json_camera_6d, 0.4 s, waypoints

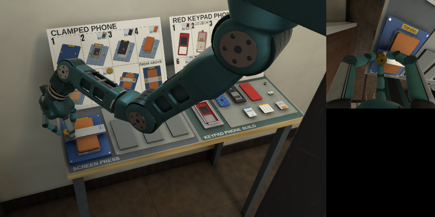R -314 72 1040, 3 73 69, 99 -14 10, 31, tips 0 -22 152, 21 12 153, -22 13 153. Base. Camera 818, 7 -74 -67
{"arm": {"position": [-0.314, 0.072, 1.040], "rotation": [-0.166, -0.674, 0.720, 0.986, -0.138, 0.098], "gripper": 0.031, "thumb": [0.000, -0.022, 0.152], "index": [0.021, 0.012, 0.153], "middle": [-0.022, 0.013, 0.153]}, "base": [0.000, 0.000, 0.000]}

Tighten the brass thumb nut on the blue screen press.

{"arm": {"position": [-0.314, 0.073, 1.036], "rotation": [-0.907, -0.321, 0.272, 0.420, -0.659, 0.624], "gripper": 0.034, "thumb": [0.000, -0.024, 0.152], "index": [0.022, 0.013, 0.153], "middle": [-0.023, 0.013, 0.153]}, "base": [0.000, 0.000, 0.000]}
